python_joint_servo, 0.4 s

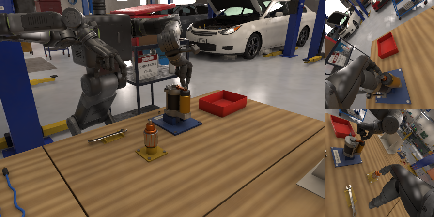R joints 124 73 -112 126 -91 59 -156, 400 -246 1082, 0 0 -100, 86 50 0, 94, tips 15 -8 124, 24 101 126, 7 102 125, -10 40 66, -21 39 59. L joints 97 -7 -104 49 86 -116 151, 528 41 1003, 1 1 -100, 19 -98 -1, 0, tips 8 -47 119, 16 -59 125, 7 -44 67, -10 -41 59, -22 -41 54. Torso joints 323. Base. Camera 1147 -740 1312, -64 66 -39, 72 69 -2
right.servo_j([2.166, 1.282, -1.948, 2.194, -1.589, 1.024, -2.718])
right.gripper.move(0.094)
right.move_thumb(0.015, -0.008, 0.124)
right.move_index(0.024, 0.101, 0.126)
right.move_middle(0.007, 0.102, 0.125)
right.move_ring(-0.010, 0.040, 0.066)
right.move_little(-0.021, 0.039, 0.059)
left.servo_j([1.686, -0.114, -1.809, 0.848, 1.505, -2.029, 2.643])
left.gripper.move(0.000)
left.move_thumb(0.008, -0.047, 0.119)
left.move_index(0.016, -0.059, 0.125)
left.move_middle(0.007, -0.044, 0.067)
left.move_ring(-0.010, -0.041, 0.059)
left.move_little(-0.022, -0.041, 0.054)
torso.move(0.323)
base.move(0.000, 0.000, 0.000)

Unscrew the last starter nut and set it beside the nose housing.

right.servo_j([2.164, 1.278, -1.949, 2.198, -1.595, 1.023, -2.710])
right.gripper.move(0.095)
right.move_index(0.024, 0.102, 0.125)
right.move_ring(-0.010, 0.041, 0.066)
left.servo_j([1.750, 0.044, -1.842, 1.259, 1.343, -1.821, 2.322])
left.gripper.move(0.016)
left.move_thumb(0.017, -0.024, 0.125)
left.move_index(0.015, -0.065, 0.126)
left.move_middle(0.006, -0.044, 0.073)
left.move_ring(-0.010, -0.041, 0.064)
left.move_little(-0.022, -0.040, 0.057)
torso.move(0.324)
